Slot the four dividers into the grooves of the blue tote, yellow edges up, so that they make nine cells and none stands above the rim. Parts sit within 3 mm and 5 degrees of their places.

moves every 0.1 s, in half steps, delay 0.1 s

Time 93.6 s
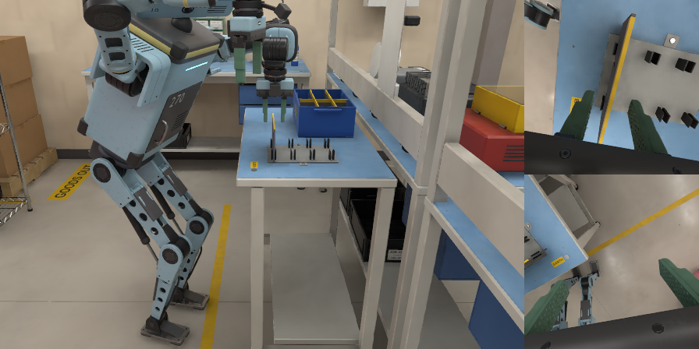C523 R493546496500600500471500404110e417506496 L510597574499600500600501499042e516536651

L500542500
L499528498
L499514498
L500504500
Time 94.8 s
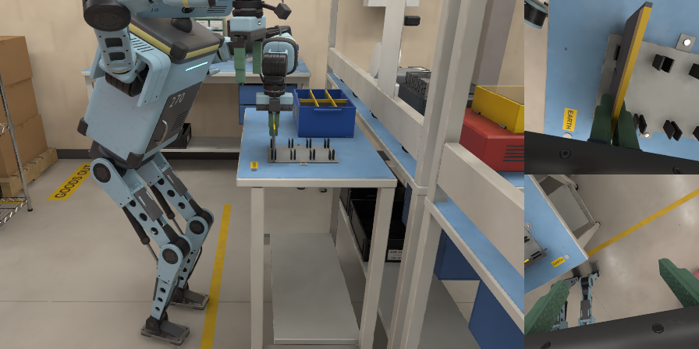C523 R493546496500600500471500404110e417506496 L509606574499600500600501499003e517541650

L500492500
L500480500
L500456500
L500430500
L500410500
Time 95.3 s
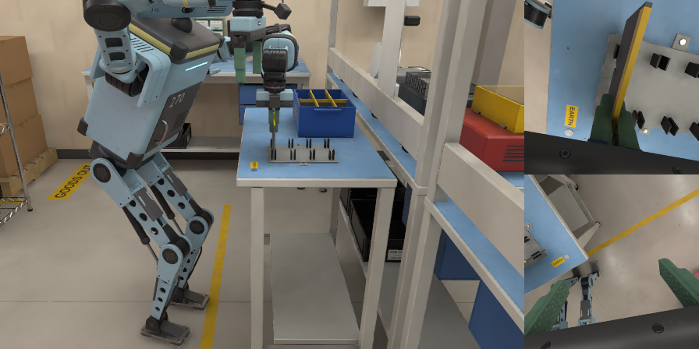C523 R493546496500600500471500404110e417506496 L510603574499600500600501499003e517539651

L498398501e484446500
L500394506500498500500e483442504
L506398516500492500500e485446513
L520420541500482500500
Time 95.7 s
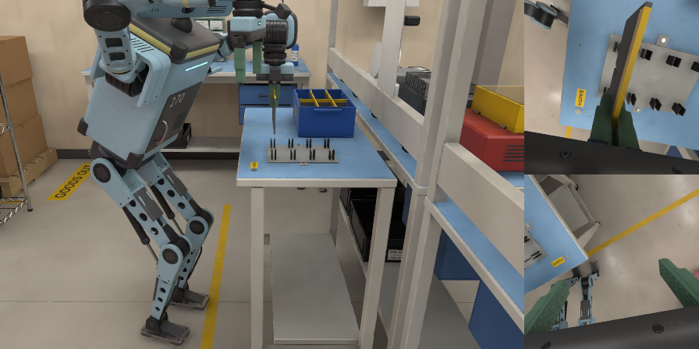C523 R493546496500600500471500404110e417506496 L510581574499600500600501500003e514528652

L537452573500468500500
L547476597500458500500
L552492606501452502500
L552498606501452502500
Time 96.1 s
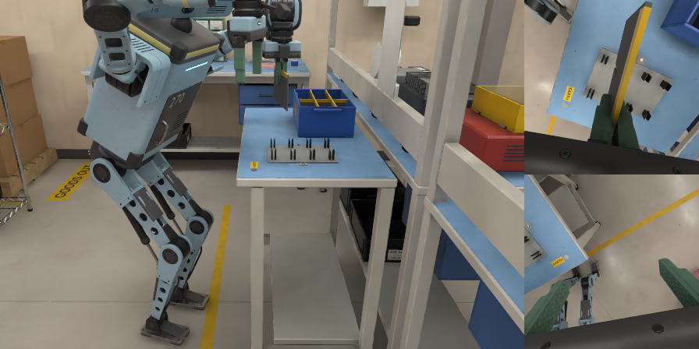C523 R493546496500600500471500404110e417506496 L517568588500600499598501522003e515522666

L551500604503452500500
L551500607502452499500e499498599
L551500607500452500500e492498597
L552500606500452500500
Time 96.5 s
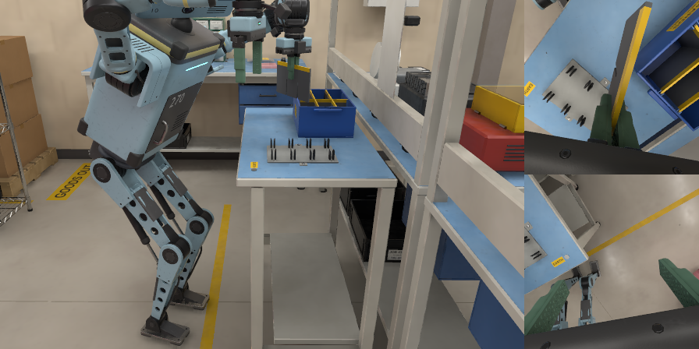C523 R493546496500600500471500404110e417506496 L528568611500600500584500555003e517522687

L552500606501452502500
L551500604503454500500
L551500604502454499500
L552500606500452500500e475508572
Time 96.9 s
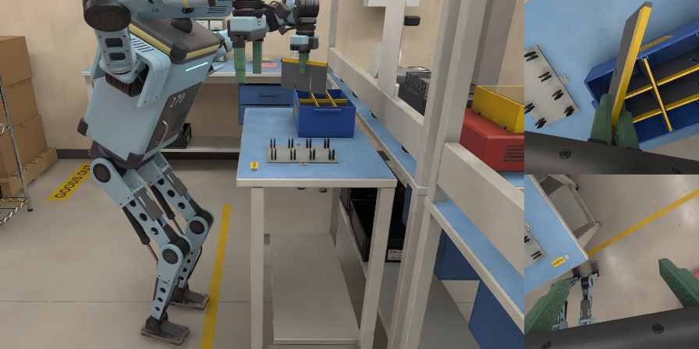C523 R493546496500600500471500404110e417506496 L539568634499600500559501581003e514524706

L552500606500452500500
L551500604500454500500
L550502600500454500500
L545506591503458500500
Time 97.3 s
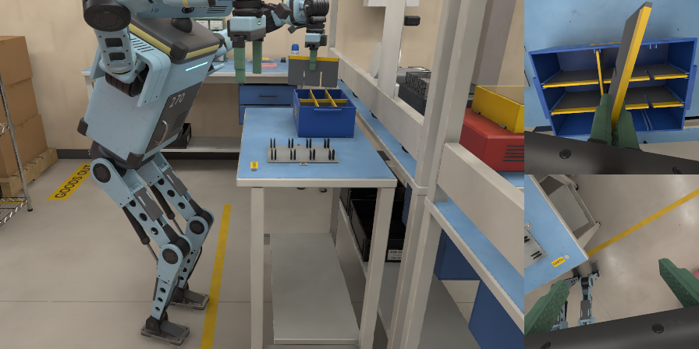C523 R493546496500600500471500404110e417506496 L550568656499600499527501596003e509527721

L537516576503466500500
L525524550502478499500
L511528522500490500500
L504520505
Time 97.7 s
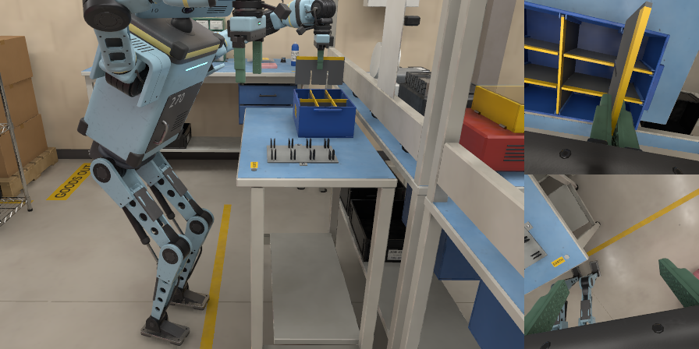C523 R493546496500600500471500404110e417506496 L558571673499600500502500600003e506531728

L502510499
hold
hold
hold
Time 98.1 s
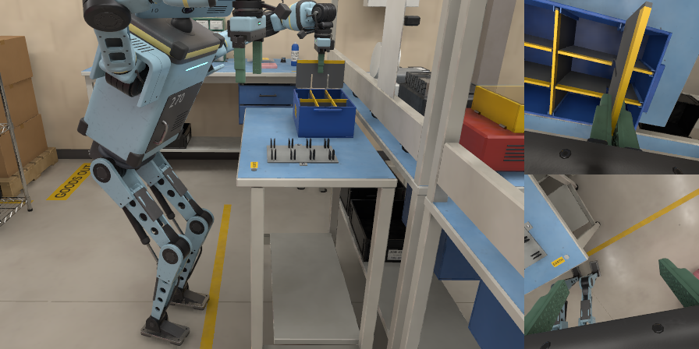C523 R493546496500600500471500404110e417506496 L558574673499600500501500600003e506532729

L502506499
L506514498502498499500
L504518499
L503516500
L500514500e497498503
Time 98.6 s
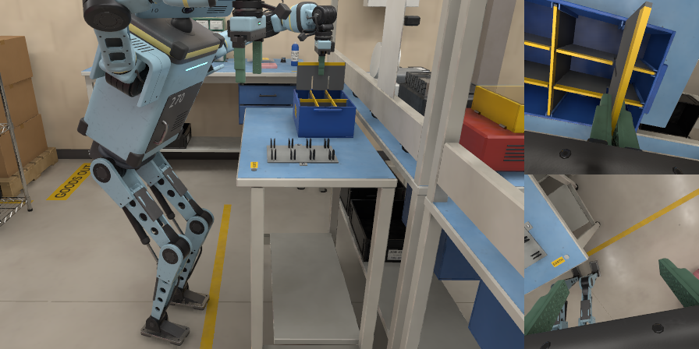C523 R493546496500600500471500404110e417506496 L559577673499600501500499600003e506533728

L500512500
L500510500
L500512500
L500514500
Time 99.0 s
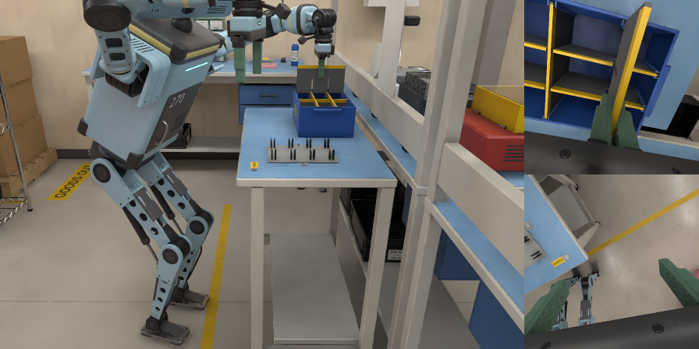C523 R493546496500600500471500404110e417506496 L559579673500600501500499600003e506533729

L500516500
L500522500
L500528500
L500540500
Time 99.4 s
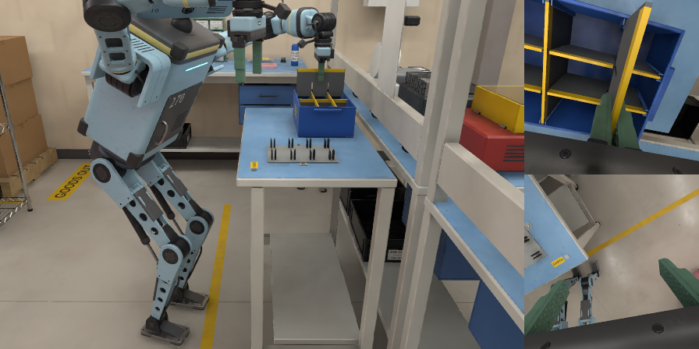C523 R493546496500600500471500404110e417506496 L559583673500600501501499600003e506535729

L501550502
L501556502
L500556500
L500552500
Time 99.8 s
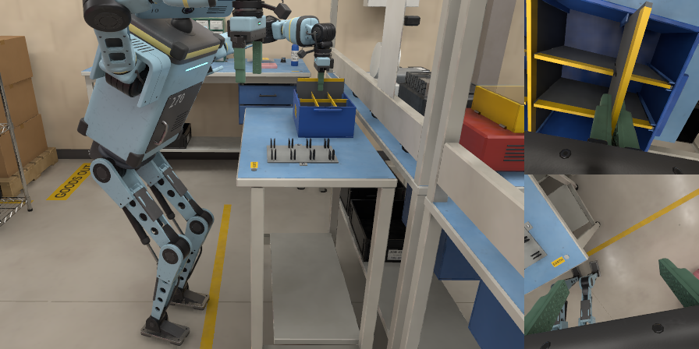C523 R493546496500600500471500404110e417506496 L559593673500600500501500600003e507539730

L500546500
L500536500
L500528500e502502499
L500520500
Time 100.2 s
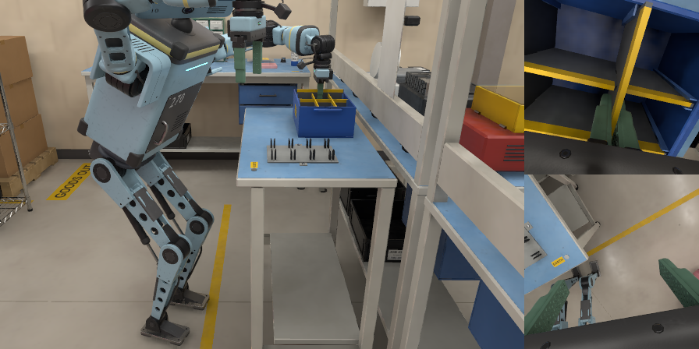C523 R493546496500600500471500404110e417506496 L559603673500600501501499600003e508543730

L500514500
L500510500
hold
hold
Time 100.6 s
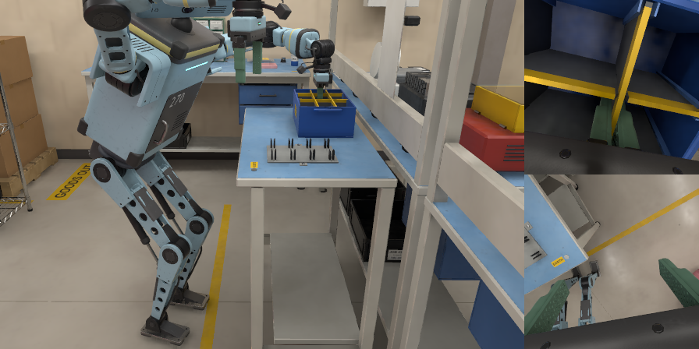C523 R493546496500600500471500404110e417506496 L559606673500600501501499600003e508543730

L500502500500500500539
hold
hold
hold
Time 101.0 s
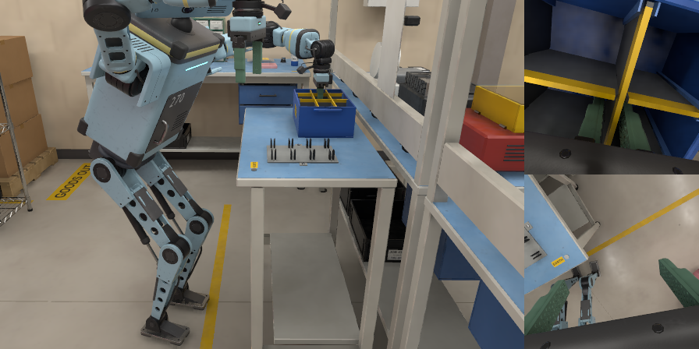C523 R493546496500600500471500404110e417506496 L559607673500600501501499600026e508543730

hold
hold
L501492502
L500480500
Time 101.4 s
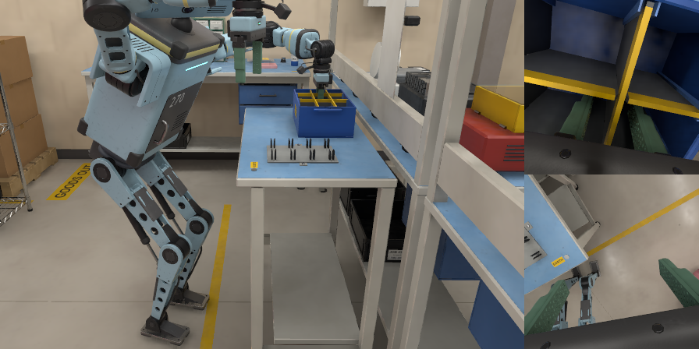C523 R493546496500600500471500404110e417506496 L559607673500600501501499600042e508543730

L500460500
L500436500
L498416501
L496406501
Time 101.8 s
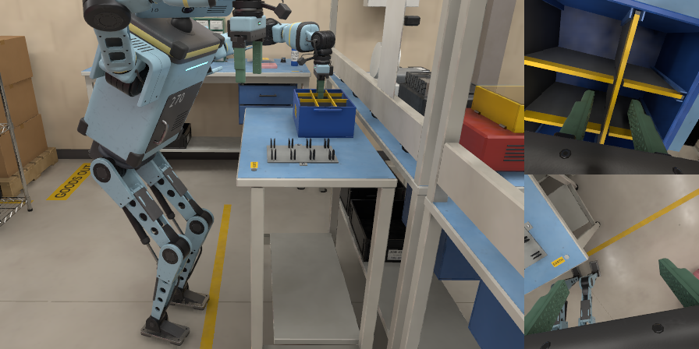C523 R493546496500600500471500404110e417506496 L559598673500600501500499600042e507540730

L481410506
L458418516e473474524
L434432525e460480540
L418446531e454490548
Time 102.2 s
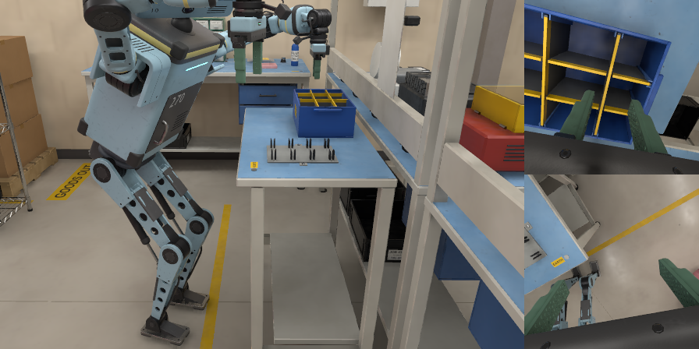C523 R493547496500600500471500404110e417506496 L553577675500600500500500600042e504535732

L415458534
L420464533
L434472525
L456482517
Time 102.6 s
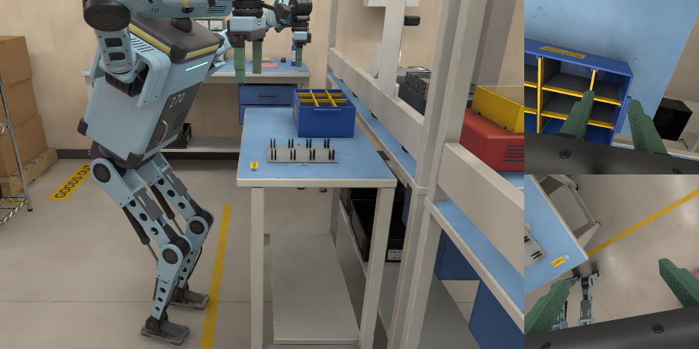C523 R493546496500600500471500404110e417506496 L538569682500600500500500600042e494534742

L475492508
L490498504
hold
hold
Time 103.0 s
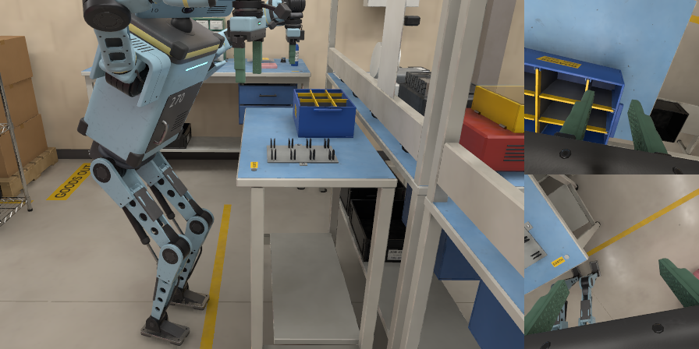C523 R493546496500600500471500404110e417506496 L531566684500600501500499600042e491535746

hold
hold
hold
hold
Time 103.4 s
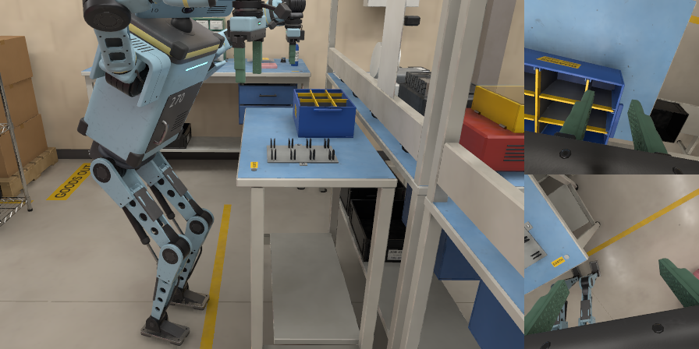C523 R493546496500600500471500404110e417506496 L531566684500600501500499600042e491535745

hold
hold
hold
hold
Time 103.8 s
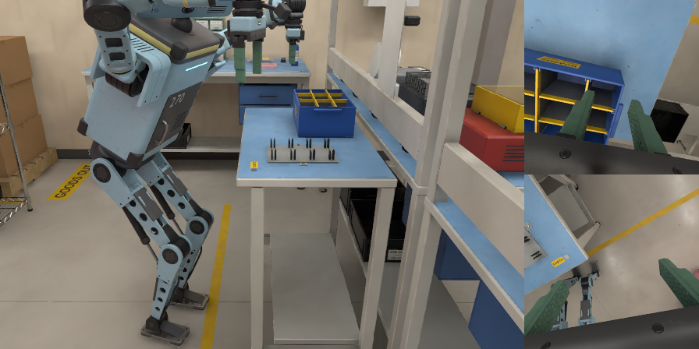C523 R493546496500600500471500404110e417506496 L531566684500600501500499600042e491535745

done
